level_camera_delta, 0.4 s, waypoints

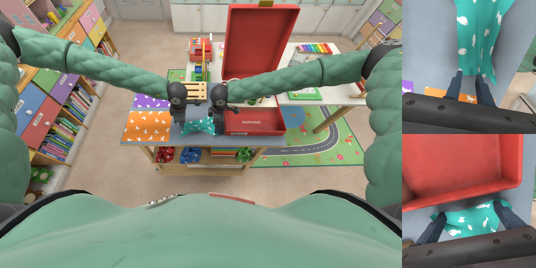R 79 685 450, 0 100 0, -1 0 -100, 96. L -96 659 437, 0 100 0, -1 0 -100, 27. Base. Head 0 60. Camera 1458, 0 87 49, 100 0 0

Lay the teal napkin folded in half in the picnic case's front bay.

R500504500500500500501 L507507476500500501505 B500499500
